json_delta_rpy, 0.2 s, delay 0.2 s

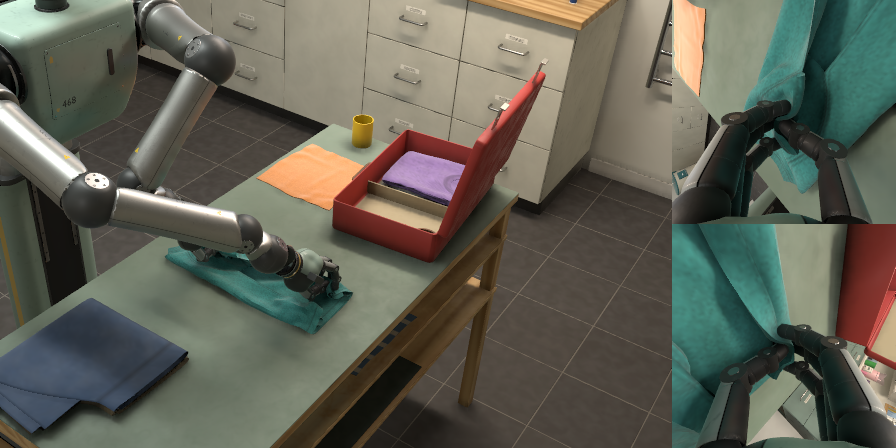R 653 148 32, 12 70 -70, 5 70 71, 0, tips 0 -4 142, 23 2 144, 0 14 148, -23 1 144. L 392 81 48, 0 62 -79, 31 -75 -59, 0, tips 0 3 142, 23 -2 144, 0 -14 149, -23 0 143. Base. Camera 1437 -1035 1190, -44 69 -58, 82 57 5

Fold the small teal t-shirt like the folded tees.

{"left": {"position": {"x": -0.2, "y": -1.9, "z": -2.1}}}
